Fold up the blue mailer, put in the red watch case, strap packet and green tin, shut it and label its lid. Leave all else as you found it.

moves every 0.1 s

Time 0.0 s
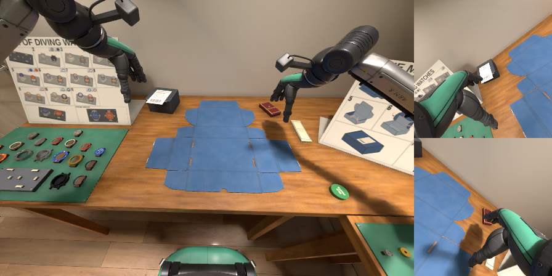C547 R557569346501600499501501600096t515488623i521606624m504606625r487607622l472604602e611548262 L444547343500600501498501400096t515512623i521394624m504394625r487393622l472396602e384542273 E501539

hold
B495500500
B482501499
B467501498
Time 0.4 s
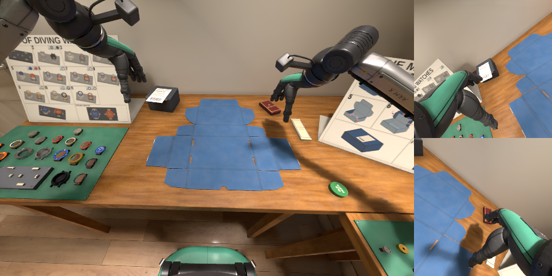C547 R557570346501600498501502600096t515488623i521606624m504606625r487607622l472604602e611548262 L444548342500600500498500400096t515512623i521394624m504394625r487393622l472396602e384541272 E501539

L500496493 B459501497
B462501497
B475501498
R500503505
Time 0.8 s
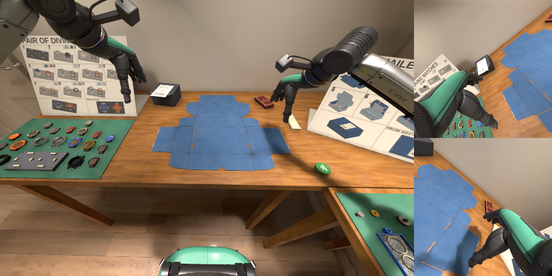C546 R557569347501600500501500600096t515488623i521606624m504606625r487607622l472604602e611548266 L444546343500600502498502400096t515512623i521394624m504394625r487393622l472396602e384542276 E501539

hold
hold
hold
hold
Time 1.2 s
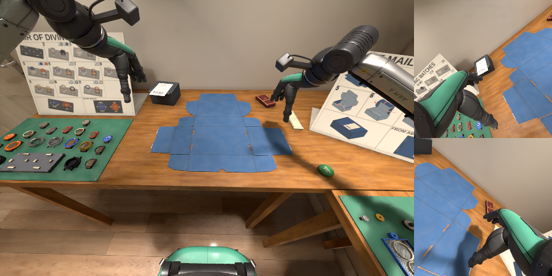C547 R557570346501600499501501600096t515488623i521606624m504606625r487607622l472604602e611548262 L444547343500600500498500400096t515512623i521394624m504394625r487393622l472396602e384542272 E501539

hold
hold
hold
hold
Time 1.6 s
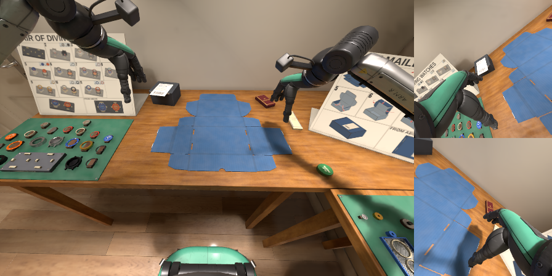C547 R557570346501600499501501600096t515488623i521606624m504606625r487607622l472604602e611548262 L444547343500600500498500400096t515512623i521394624m504394625r487393622l472396602e384542272 E501539

hold
hold
R500495499e500496499 L500495499e502500500
R500489500e500489498 L500489499e504497501
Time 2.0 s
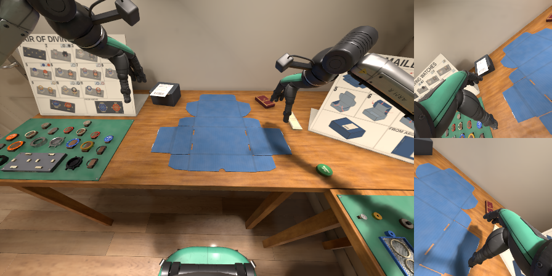C546 R557569347501600499501501600096t515488623i521606624m504606625r487607622l472604602e611549263 L444547343500600501498501400096t515512623i521394624m504394625r487393622l472396602e384543273 E501539

R500481500e499480497 L500482499e505490500
R500476499501500500500e498476497 L500476499501500500500e506485499
R500470498e498473497 L500471499e507482500
R500474498e498475498 L500474499e507482500
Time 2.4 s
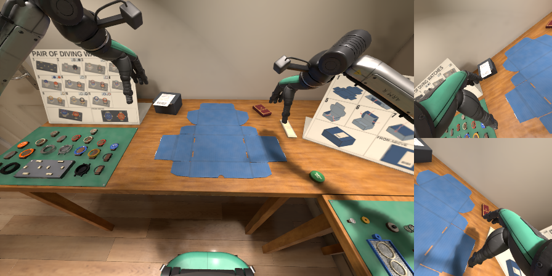C544 R557568350501600500501500600096t515488623i521606624m504606625r487607622l472604602e611549265 L444546346501600502498502400096t515512623i521394624m504394625r487393622l472396602e387546277 E501539

R500478500e498477498 L500478499e506483499
R500480501e497477498 L500480500e505482498
R500479501e498476497 L500479501e504480498
R500478500e498476498 L500478500e504480499
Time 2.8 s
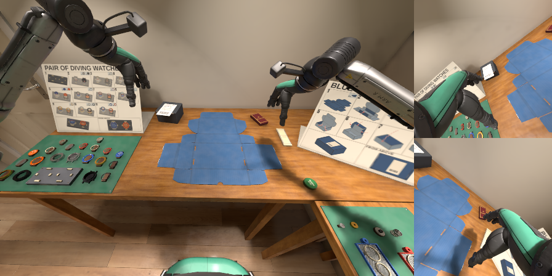C543 R557569353501600500501500600096t515488623i521606624m504606625r487607622l472604602e610548267 L444547349501600501498501400096t515512623i521394624m504394625r487393622l472396602e389548279 E501539

R500480499e498478498 L500480499e504482499
R500481500e498479498 L500481500e504483498
R499480500e498477498 L500480501e504481499
R499479500e498477499 L500480501e505481499
